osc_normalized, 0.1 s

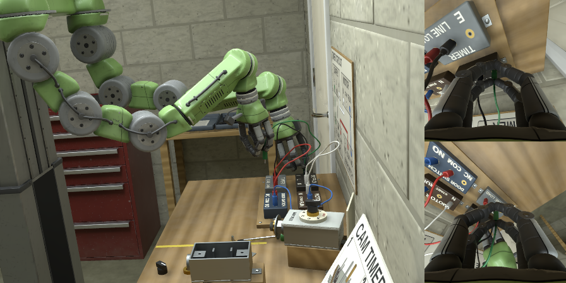R 574 62 153, 13 13 -98, -70 71 1, 0, tips 18 -6 146, 18 5 147, -18 9 147, -18 -7 148. L 683 141 73, 27 -12 -95, 42 91 1, 0, tips 18 4 147, 18 -6 147, -18 -10 146, -18 6 146. Base. Camera 649 -1298 544, -15 96 -25, 99 12 -10

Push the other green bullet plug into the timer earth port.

[0.000, 0.000, 0.000, 0.000, 0.000, 0.000, 1.00, 0.000, 0.000, 0.000, 0.000, 0.000, 0.000, 0.000, 0.000, 0.000, 0.000, 0.000, 0.000, -0.002, -0.004, 0.015, 0.000, 0.000, 0.000, 0.92, 0.000, 0.051, 0.012, 0.000, -0.063, 0.019, 0.000, -0.051, 0.019, 0.000, 0.056, 0.019, 0.000, 0.000, 0.000]
